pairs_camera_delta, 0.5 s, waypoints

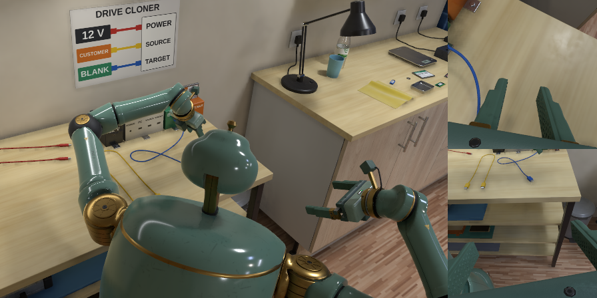R 250 120 1136, -66 -1 75, 67 -45 58, 110. L -98 -60 1581, 21 47 86, 78 44 -44, 36. Base. Camera 938, 12 -81 -57

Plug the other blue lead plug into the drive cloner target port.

R: position x=+0 y=+0 z=+0 | L: position x=+26 y=+36 z=-43 rotation rx=-5.0 ry=+27.4 rz=+19.4 | base forward=+0 left=+0 turn_left=+0.0
